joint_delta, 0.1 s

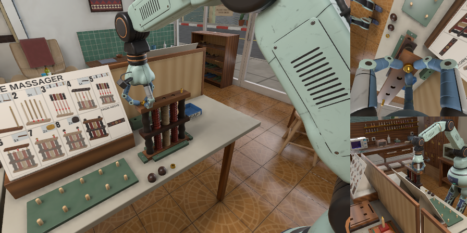R joints -9 27 75 -3 69 10, 551 83 1064, 1 -2 -100, 100 -1 1, 25, tips 0 -22 131, 17 10 131, -17 10 131. Torso joints 268. Base. Camera 31 322 1360, 69 -50 -53, -59 -80 -2

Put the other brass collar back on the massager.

R499489480500531499499t500500500i499500500m501500500 B500500500
